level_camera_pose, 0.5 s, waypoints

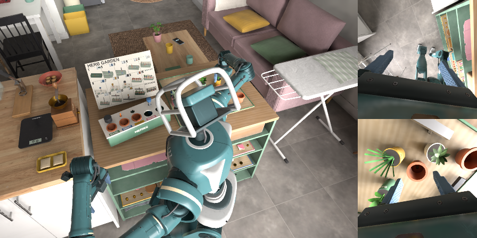R 265 1074 1281, -1 100 0, 83 0 -55, 73. L -310 879 405, 0 100 0, 31 0 95, 110. Base. Camera 1174, -1 75 67, 100 2 0
R566769570499600500583500445073 L422720351500600500531500595110 B500500500

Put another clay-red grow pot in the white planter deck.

R566778571500600500583500444073
